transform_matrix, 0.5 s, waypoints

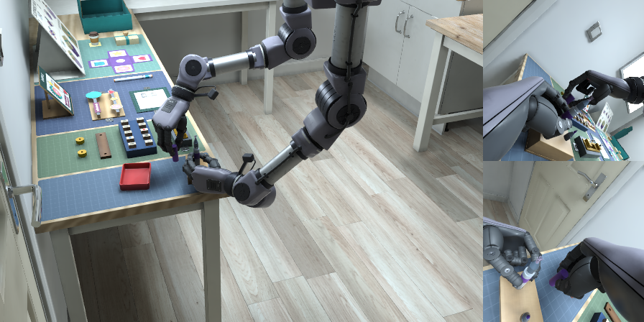R 358 -107 92, 0 2 -100, 76 64 2, 6, tips 15 36 124, 22 61 126, 5 54 125, -12 43 55, -28 40 50. L 299 -77 76, 14 -99 0, -99 -14 0, 9, tips 15 -35 124, 22 -59 125, 5 -59 125, -12 -43 55, -28 -40 51. Base. Camera 444 1184 854, -18 -83 -53, -98 21 1
right matrix: -0.644 0.765 0.004 0.358 0.765 0.644 0.021 -0.107 0.013 0.017 -1.000 0.092; gripper: 0.006; thumb: 0.015 0.036 0.124; index: 0.022 0.061 0.126; middle: 0.005 0.054 0.125; ring: -0.012 0.043 0.055; little: -0.028 0.040 0.050
left matrix: 0.001 -0.990 0.138 0.299 0.002 -0.138 -0.990 -0.077 1.000 0.001 0.002 0.076; gripper: 0.009; thumb: 0.015 -0.035 0.124; index: 0.022 -0.059 0.125; middle: 0.005 -0.059 0.125; ring: -0.012 -0.043 0.055; little: -0.028 -0.040 0.051
base: 0.000 0.000 0.000

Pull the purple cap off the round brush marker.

right matrix: -0.618 0.786 0.016 0.368 0.786 0.618 0.018 -0.112 0.005 0.023 -1.000 0.036; gripper: 0.000; thumb: 0.018 0.049 0.120; index: 0.021 0.047 0.122; middle: 0.005 0.054 0.124; ring: -0.012 0.042 0.056; little: -0.027 0.040 0.050
left matrix: 0.001 -0.991 0.137 0.299 0.002 -0.137 -0.991 -0.076 1.000 0.001 0.002 0.075; gripper: 0.000; thumb: 0.020 -0.068 0.107; index: 0.020 -0.040 0.117; middle: 0.005 -0.044 0.117; ring: -0.012 -0.043 0.056; little: -0.027 -0.040 0.050
